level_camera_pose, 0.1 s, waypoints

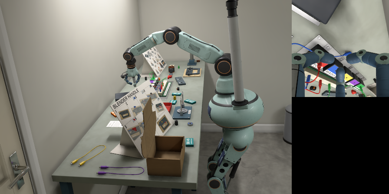R -144 662 2092, 2 97 26, -22 -25 94, 26, tips 0 -21 132, 18 11 132, -18 10 132. Base. Camera 1629, -3 34 94, 100 9 0
R464665773502597526478475594026t500500500i500500500m500500500 B500500500

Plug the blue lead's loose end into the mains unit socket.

R462673781503596527479474594026
